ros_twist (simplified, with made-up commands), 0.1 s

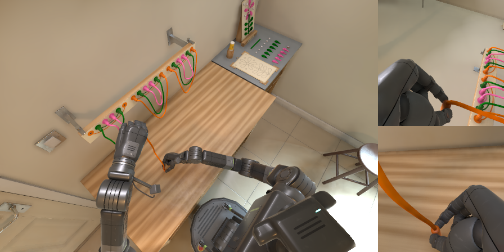R 509 -6 79, 2 68 -73, 98 -14 -11, 1, tips 15 34 124, 16 57 125, 6 44 68, -9 40 61, -21 40 55. L 528 7 576, 71 -45 -54, -1 77 -64, 2, tips 15 -33 124, 17 -56 126, 7 -45 63, -10 -42 56, -22 -42 51. Base. Camera 208 109 1100, 32 -35 -88, -77 -64 -2

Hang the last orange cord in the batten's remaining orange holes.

right_twist: {linear: {x: 0.060, y: -0.020, z: 0.169}, angular: {x: -0.20, y: -0.61, z: 0.30}}
right_gripper: {position: 0.000}
right_thumb: {thumb_x: 0.000, thumb_y: 0.000, thumb_z: 0.000}
right_index: {index_x: 0.000, index_y: 0.000, index_z: 0.000}
right_middle: {middle_x: 0.000, middle_y: 0.001, middle_z: -0.014}
right_ring: {ring_x: 0.000, ring_y: 0.000, ring_z: -0.015}
right_little: {little_x: 0.000, little_y: 0.000, little_z: 0.000}
left_twist: {linear: {x: 0.050, y: 0.045, z: -0.023}, angular: {x: -0.06, y: -0.02, z: 0.00}}
left_gripper: {position: 0.000}
left_thumb: {thumb_x: 0.000, thumb_y: 0.000, thumb_z: 0.000}
left_index: {index_x: 0.000, index_y: 0.000, index_z: 0.000}
left_middle: {middle_x: 0.000, middle_y: 0.000, middle_z: 0.000}
left_ring: {ring_x: 0.000, ring_y: 0.000, ring_z: 0.000}
left_little: {little_x: 0.000, little_y: 0.000, little_z: 0.000}
cmd_vel: {linear: {x: 0.000, y: 0.000}, angular: {z: 0.00}}
